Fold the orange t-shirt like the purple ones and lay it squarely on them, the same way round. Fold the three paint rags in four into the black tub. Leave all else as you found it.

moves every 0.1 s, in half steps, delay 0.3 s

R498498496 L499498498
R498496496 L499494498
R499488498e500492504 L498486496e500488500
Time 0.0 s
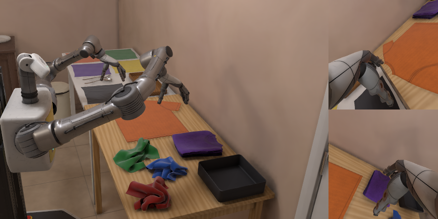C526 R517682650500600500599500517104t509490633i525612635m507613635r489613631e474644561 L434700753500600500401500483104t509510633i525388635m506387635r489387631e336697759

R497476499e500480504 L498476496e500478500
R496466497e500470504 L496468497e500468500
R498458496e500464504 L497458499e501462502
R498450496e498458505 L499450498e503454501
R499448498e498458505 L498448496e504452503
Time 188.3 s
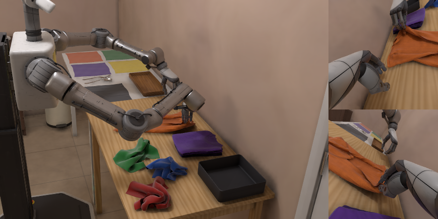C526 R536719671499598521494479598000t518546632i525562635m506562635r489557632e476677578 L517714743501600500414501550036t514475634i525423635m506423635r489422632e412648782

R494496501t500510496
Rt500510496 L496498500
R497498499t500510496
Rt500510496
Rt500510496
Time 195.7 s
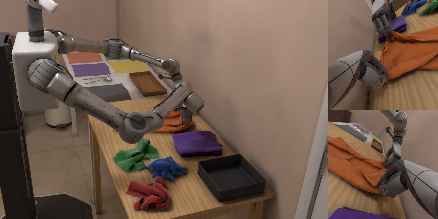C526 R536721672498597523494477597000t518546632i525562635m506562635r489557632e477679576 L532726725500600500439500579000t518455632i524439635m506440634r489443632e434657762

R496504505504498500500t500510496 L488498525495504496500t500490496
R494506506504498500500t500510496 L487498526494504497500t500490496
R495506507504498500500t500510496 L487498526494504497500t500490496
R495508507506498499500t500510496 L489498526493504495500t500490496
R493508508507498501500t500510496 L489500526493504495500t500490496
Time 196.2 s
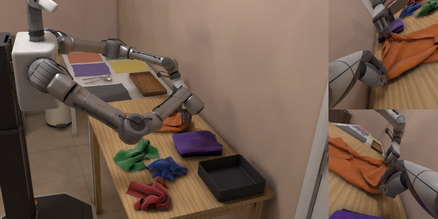C526 R536722673498596526493473596000t518546632i525562635m506562635r489557632e476681577 L530726731503600496442504581000t518455632i524439635m506440634r489443632e431658764

R493508508505498502500t500510496 L488498525493504495500t500490496
R495506507504498500500t500510496 L487496523494504497500t500490496
R494508506504498500500t500510496 L486498521494504497500t500490496e498502501
R495508503504500500500t500510496 L491498516494504497500t500490496
R495508503504500500500t500510496 L492498514495504496500t500490496
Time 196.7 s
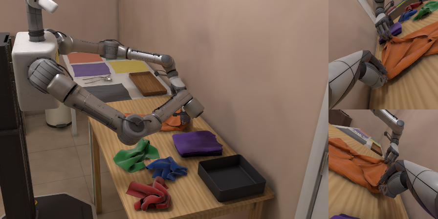C526 R534725676497595531491469595000t518546632i525562635m506562635r489557632e475683579 L528726738507599489446513583000t518455632i524439635m506440635r489443632e428660767

R495508503t500510496 L491502512495502496500t500490496
R496508502503500501500t500510496 L491504512494502497500t500490496
R496510502503500501500t500510496 L492508511494502497500t500490496
R496512502503500501500t500510496 L491514509494502497500t500490496
R497510499503500501500t500510496 L492514507494504497500t500490496
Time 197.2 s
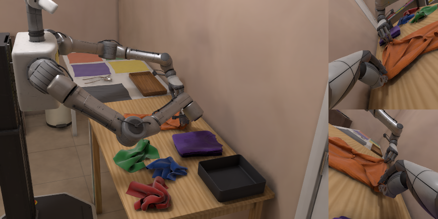C526 R534727678497594535491465593000t518546632i525562635m506562635r489557632e474685580 L526726742510598484449519584000t518455632i524439635m506440635r489443632e425662769

R497506499t500510496 L492512507t500490496
R497504499502500499500t500510496 L493508504497502499500t500490496
R497502499t500510496 L495506503t500490496
R497500499t500510496 L497502499499500498500t500490496
Rt500510496 Lt500490496
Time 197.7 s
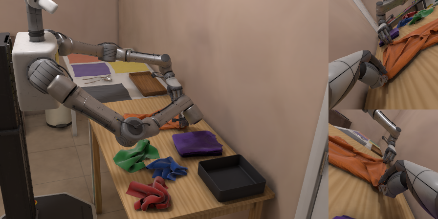C526 R533730678496593537491463593000t518546632i525562635m506562635r489557632e473687581 L524730745512597478452525584000t518455632i524439635m506440635r489443632e425665768

Rt500510496 L497496499t500490496
Rt500510496 Lt500490496
Rt500510496 Lt500490496
Rt500510496 Lt500490496
R498498496t500510496 Lt500490496
R500498496t500510496 L496496497t500490496
Rt500510496 Lt500490496
Rt500510496 L497496499t500490496
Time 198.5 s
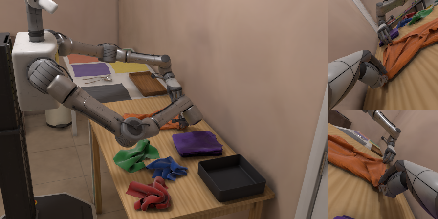C526 R533731678496593537491463592000t518546632i525562635m506562635r489557632e473687582 L524731745513597477452526584000t518455632i524439635m506440635r489443632e425666767

Rt500510496 Lt500490496
Rt500510496 Lt500490496
Rt500510496 Lt500490496
Rt500510496 Lt500490496
Rt500510496 Lt500490496
Rt500510496 Lt500490496
Rt500510496 Lt500490496
R498498496t500510496 Lt500490496
R498498492497500499500t500509497 Lt500490496
R499496489t499503499i499495499m500498499r500503500 Lt500490496
R500496491496500500500t499494501i500501500m500501500r500507500 Lt500490496
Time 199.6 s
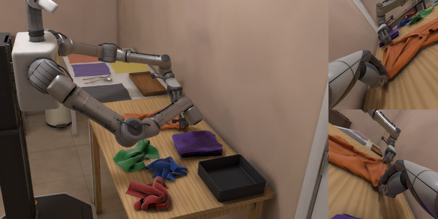C526 R534731678496593537491463592000t518546632i525562635m506562635r489557632e473687582 L524731745513597477452526584000t518455632i524439635m506440635r489443632e425666768

R500496491496500500500t498488502i500507500m500506500r500509499 Lt500490496
R499494494495500498500t499492502i500504500m500502500r500505500 Lt500490496
R499494494495500498500t499493501i500505500m500504500r500505500 Lt500490496
R498492496493502499500m500501500 Lt500490496
R497490499493504499500t499495500i500505500m500505500r500505500 Lt500490496
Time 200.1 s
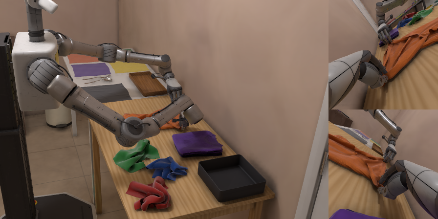C526 R534730676496594534491466594012t516537634i525565635m506566635r489565631e474686581 L524731745513597477452526584000t518455632i524439635m506440635r489443632e425666768

R496484502495508498500t500499500i500502501m500502500r500502500 Lt500490496
R496476502495514498500t499496500i500504501m500504500r500504500 Lt500490496
R498474501493518499500t500498500i500502500m500502500r500502500 Lt500490496
R498474501493522499500t500497500i500503500m500503500r500503500 Lt500490496
R497474504494524501500t500499500i500501500m500501500r500501500 Lt500490496
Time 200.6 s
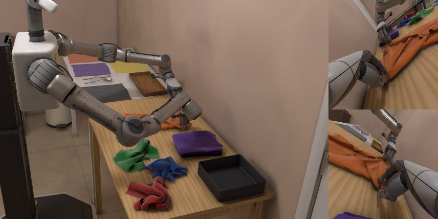C526 R534728676499596528495472596022t515531634i525570636m506570635r489571631e474685579 L524731745513597477452526584000t518455632i524439635m506440635r489443632e425666768

R497480504494524501500t500498500i500501500m500501500r500501500 Lt500490496
R500486504494522501500r500501500 Lt500490496
R500494504494522501500 Lt500490496
R498498505496524500500i500501500m500501500r500501500 Lt500490496
R498498505496526500500 Lt500490496
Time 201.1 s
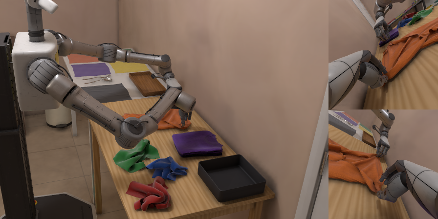C526 R534722677503598521515479596029t515528634i525573636m506573635r489574631e474684575 L524731745513597477452526584000t518455632i524439635m506440635r489443632e425666768

R499498507496528502500 Lt500490496
R499500510495532503500 Lt500490496
R499500510495532503500t500499500m500501500 Lt500490496
R499500510496532502500 Lt500490496
R500500512496534500500 Lt500490496
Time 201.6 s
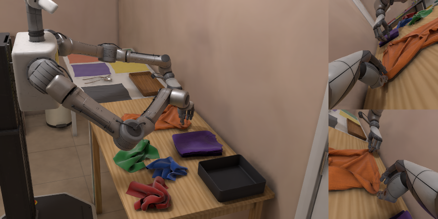C526 R535722678505599515539484591030t515528634i525574636m506574635r489575631e472688577 L524731745513597477452526584000t518455632i524439635m506440635r489443632e425666768

R501500511494534501500 Lt500490496
R500502509495534503500i500501500r500501500 Lt500490496
R499502510496532502500 Lt500490496
R499502510496530502500e496506534 Lt500490496
R499502507496528502500 Lt500490496
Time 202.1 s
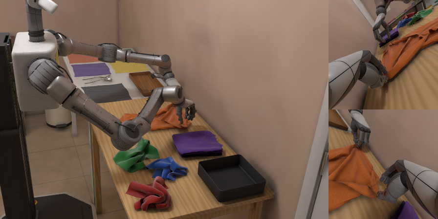C526 R536722681506599509566489574032t515527634i525574636m506575635r489575631e469693584 L524731745513597477452526584000t518455632i524439635m506440635r489443632e425666768

R499500507496526500500 Lt500490496
R499500507497522499500 Lt500490496
R498500505498518501500 Lt500490496
R499500503498514501500 Lt500490496
R500498500498508501500 Lt500490496
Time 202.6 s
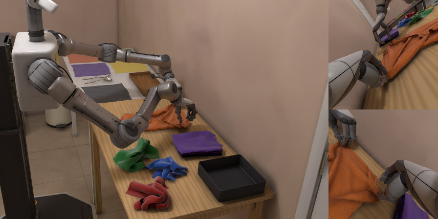C526 R536723684506600505584492554032t515527634i525575636m506575635r489576631e467696593 L524731745513597477452526584000t518455632i524439635m506440635r489443632e425666768

Lt500490496
Lt500490496
R497498499 Lt500490496
Lt500490496
R496498500500502500500 Lt500490496
R493500504499508503500 Lt500490496
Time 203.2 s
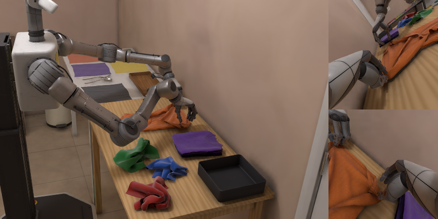C526 R536723684506600503588494547032t515527634i525575636m506575635r489576631e467696597 L524731745513597477452526584000t518455632i524439635m506440635r489443632e425666768

R487502509498512505500i500499500r500499500 Lt500490496
R484504513497514506500 Lt500490496
R483506511497514506500 Lt500490496
R485506510498512505500 Lt500490496
R491506505499508503500 Lt500490496
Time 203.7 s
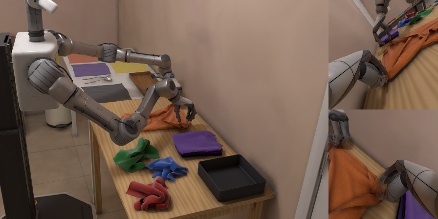C526 R534724686504600502591496542032t515527634i525575636m506575635r489576631e466696600 L524731745513597477452526584000t518455632i524439635m506440635r489443632e425666768

R496508500498504501500 Lt500490496
R496512497 Lt500490496
R498514496 Lt500490496
R499514498 Lt500490496
R499512498e505494497 Lt500490496
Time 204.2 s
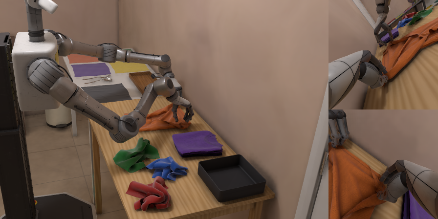C526 R532726688500600500594500534032t515527634i525574636m506575635r489575631e465697605 L524731745513597477452526584000t518455632i524439635m506440635r489443632e425666768

R499510498e510490493 Lt500490496
R498508496e511490492 Lt500490496
R498506496e509492495 Lt500490496
Re504494500 Lt500490496
R499498498 Lt500490496
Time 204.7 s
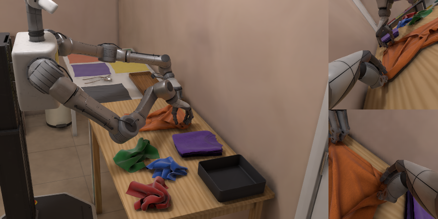C526 R532730688500600500594500534032t515527634i525574636m506575635r489575631e465697604 L524731745513597477452526584000t518455632i524439635m506440635r489443632e425666768

Lt500490496
Lt500490496
R496498497t500502500i500498500m500497500r500498500 Lt500490496
Rt501507499i500496499m500498499r500494500 Lt500490496
R495498496t501513497i500493498m500496499r500494500 Lt500490496
R494498497t501517495i499490497m500495498r500495500 Lt500490496
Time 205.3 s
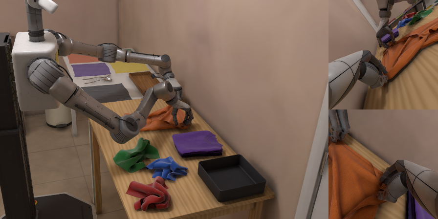C526 R532731688500600500594500534032t515527634i525574636m506575635r489575631e466696603 L524731745513597477452526584000t518455632i524439635m506440635r489443632e425666768

R494498497t501513496m500496499 Lt500490496
R494498497t500507498m500497499r500498500 Lt500490496
R495498496t499503499i500498500m500498500r500498500 Lt500490496
R495498496t499502500i500498500m500498500r500498500 Lt500490496
R494498497t499502500i500498500m500498500r500498500 Lt500490496
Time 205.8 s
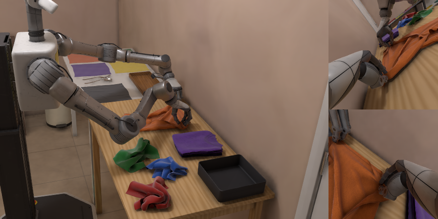C526 R531731688500600500594500534006t518544630i524563633m506569634r489568631e465697602 L524731745513597477452526584000t518455632i524439635m506440635r489443632e425666768

R494498497t499503500i500497500m500498500r500498500 Lt500490496
R494498497t499503499i500497500m500497500r500498500 Lt500490496
R495498496t499504499i500497500r500498500 Lt500490496
R495498496t499504499i500496499m500497500r500497500 Lt500490496
R494498497t499504499 Lt500490496
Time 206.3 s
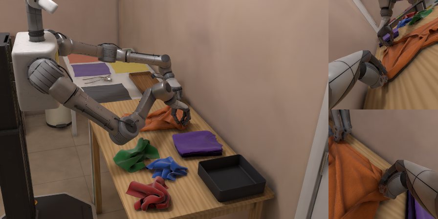C526 R530731688500600500594500534000t518547630i524561633m506566634r489565631e465697601 L524731745513597477452526584000t518455632i524439635m506440635r489443632e425666768

Rt499505499i499496499m500497500r500497500 Lt500490496
R494498497t499505499i499495499 Lt500490496
Rt499505498r500498500 Lt500490496
Rt500506498i499494498m500497499r500498500 Lt500490496
Rt500506498i499494498 Lt500490496
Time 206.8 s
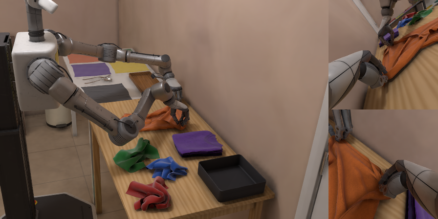C526 R529731687500600500594500534000t519549630i524560634m506563634r489561632e464698601 L524731745513597477452526584000t518455632i524439635m506440635r489443632e425666767

Rt500506498 Lt500490496
Rt500506498r500499500 Lt500490496
Rt500507498i499493498m500497499 Lt500490496
Rt500507498 Lt500490496
Rt500507497r500499500 Lt500490496
R499496498t500508497i499493497m500496499r500498500 Lt500490496
R498492496502500499500t500508497 Lt500490496
R500490496501500497500t500508497 Lt500490496
R502488495501498497500t500508497i499494498 Lt500490496
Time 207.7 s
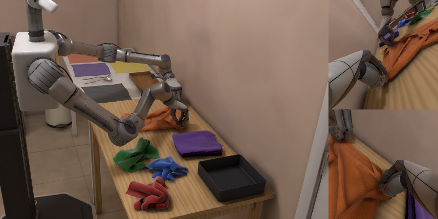C526 R528731687500600500594500534000t519549631i524558634m506561634r489558632e464698601 L524731745513597477452526584000t518455632i524439635m506440635r489443632e425666767

R503484496503498496500t500508497 Lt500490496
R504482495502498495500t500508497 Lt500490496
R503482494502498495500t500508496i498493497m500496498 Lt500490496
R503480494503498496500t500508496 Lt500490496
R505480493503498496500t500508497 Lt500490496
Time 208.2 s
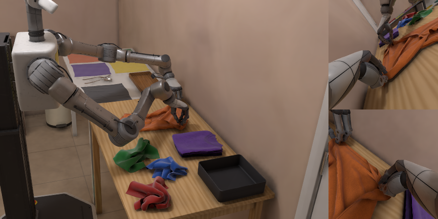C526 R529728687503600501594497535000t519549632i525558635m506560635r489556632e465698599 L524731745513597477452526584000t518455632i524439635m506440635r489443632e425666767

R504480495502498495500t500508497 Lt500490496
R503482496502500495500t500508497 Lt500490496
R502484495503500496500t500508497 Lt500490496
R503486494503498496500t500508497r500499500 Lt500490496
R503490496t500508497 Lt500490496
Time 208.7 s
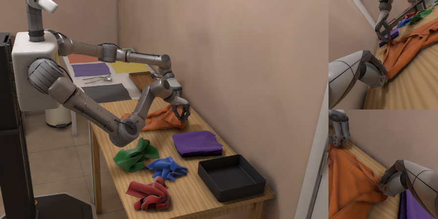C526 R531723686507600502593492536000t519549631i524558634m506560635r489556632e466697597 L524731745513597477452526584000t518455632i524439635m506440635r489443632e425666767

R501492497t500508497 Lt500490496
Rt500508497 Lt500490496
Rt500508497 Lt500490496
Rt500508497 Lt500490496
Rt500508497 Lt500490496
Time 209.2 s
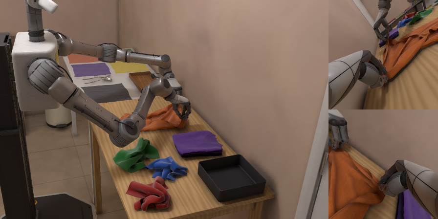C526 R532721685509600504592490537000t519549632i524558634m506560635r489555632e466697596 L524731745513597477452526584000t518455632i524439635m506440635r489443632e425666767

Rt500508497 Lt500490496
Rt500508497 Lt500490496
R499496494502500499500t500508496i499492497 L498492496t500490496
R503490489503498501500t500508496 L497486495t500490496
R508486485505498502500t500508497 L497480495502500499500t500490496
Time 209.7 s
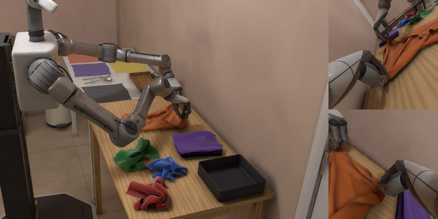C526 R532721685509600504592490537000t519549632i524558634m506560635r489555632e466697596 L524731745513597477452526584000t518455632i524439635m506440635r489443632e425666767

R509484484506498503500t500508497 L497478495501500497500t500490496
R511484483506496503500t500508497e511488483 L497474495501498497500t500490496
R513484482507496505500t500508497 L497474495501498497500t500490496
R514484479507498505500t500508497 L498474492501500497500t500490496
R514484479507498505500t500508497 L498476492503500496500t500490496
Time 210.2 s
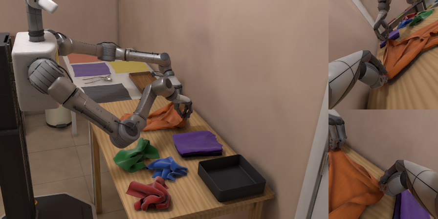C526 R533718683507599508592490538000t519549632i524558634m506560635r489555632e467696594 L524727744514597478452526584000t518455632i524439635m506440635r489443632e424665769

R514488479507498505500t500508497 L499478494t500490496
R515490481507498505500t500508497 L497484495501498497500t500490496
R515496482506498506500t500508497 L500488496502498495500t500490496
R515498482506500506500t500508496 L500492496t500490496
R515500481507500508500t500508496 L501494497503500496500t500490496e505494497
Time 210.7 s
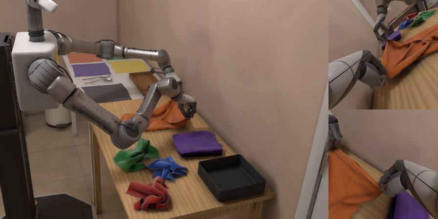C526 R537715678502599514591492540000t519549632i524558634m506560635r489555632e469694588 L525721743516597480452526584000t518455632i524439635m506440635r489443632e421663772

R515502481505500509500t500508497 L502494495504498495500t500490496
R515504482504500507500t500508497 L504492495503498494500t500490496
R515504485506500506500t500508497 L504494495503498494500t500490496
R514506488506500506500t500508497 L504496495503498494500t500490496
R513506491503500505500t500508497 L504498498t500490496
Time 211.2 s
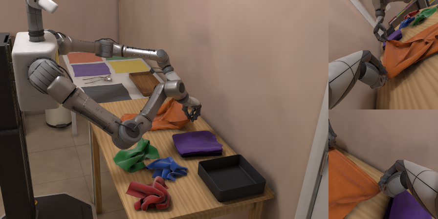C526 R542715674495598519592497540000t519549631i524558634m506560635r489555632e470693586 L526720743521596482452526584000t518455632i524439635m506440635r489443632e420661774

R511506494503500505500t500508497 L503500501503498496500t500490496
R511510499503500505500t500508497 L504502500503498494500t500490496
R509512500500500504500t500508497 L504506500503498494500t500490496
R509516500500500504500t500508497 L504510498503498494500t500490496
R509518500500500504500t500508496 L504514500503498494500t500490496
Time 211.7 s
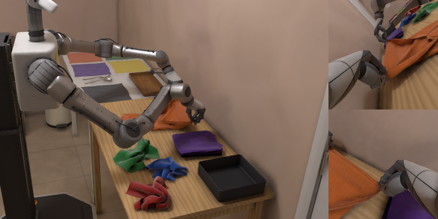C526 R545718672489597523592501540000t519549632i524558634m506560635r489555632e471691585 L528720743525596485452526584000t518455632i524439635m507440635r489443632e419662775

R507518501500502504500t500508496 L504518500503498494500t500490496
R507516501500502504500t500508497 L504518498503498494500t500490496
R507514501t500508497 L502516499504498495500t500490496
R504510500t500508497 L502510499t500490496
R502508499498500501500t500508497 L500506500503500496500t500490496
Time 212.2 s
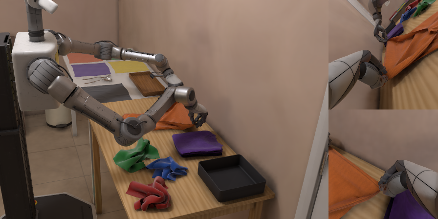C526 R548723673484596523592505540000t519549631i524558634m506560635r489555632e471690588 L530724743531594488452526584000t518455632i524439635m507440635r489443632e419664774

R501504497t500508497 L500504500t500490496
Rt500508497 Lt500490496
Rt500508497 Lt500490496
Rt500508497 Lt500490496
Rt500508496 Lt500490496
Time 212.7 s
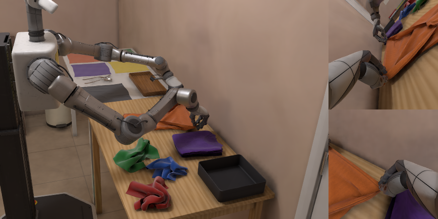C526 R549726673483596522591507540000t519549632i524558634m506560635r489555632e472690590 L531727743534594490452526584000t518455632i524439635m507440635r489443632e419667773

Rt500508496 Lt500490496
R498496501t500508497 Lt500490496
R498492505498500496500t500508497 Lt500490496
R499488510496502493500t500508497 Lt500490496
R500486512494504489500t500508497 Lt500490496
R499486514494504489500t500508497 Lt500490496
R499486514493504488500t500508497 Lt500490496
R500488516493504488500t500508497 Lt500490496
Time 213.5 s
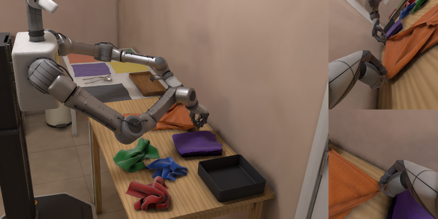C526 R549724675487597520592505539000t519549632i524558634m506560635r489555632e472690591 L531727743534594490452526584000t518455632i524439635m507440635r489443632e419667773

R499488519493504488500t500508497 Lt500490496
R499490519492504489500t500508496 Lt500490496
R498490517492504489500t500508496 Lt500490496
R499492519492506489500t500508497 Lt500490496
R499494519490506490500t500508497 Lt500490496
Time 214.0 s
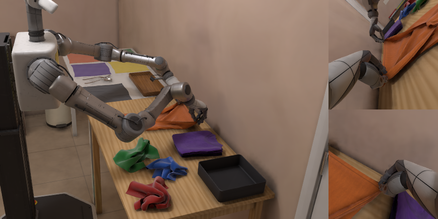C526 R550722680498599514594497535000t519549632i524558634m506560635r489555632e472690595 L531727743534594490452526584000t518455632i524439635m506440635r489443632e419667773

R500492521490506490500t500509497 Lt500490496
R500492521489508488500t500509497 Lt500490496
R498494522489508488500t500509497 Lt500490496
R497496520490508490500t500509496 Lt500490496
R498498522493508490500t500509496 Lt500490496
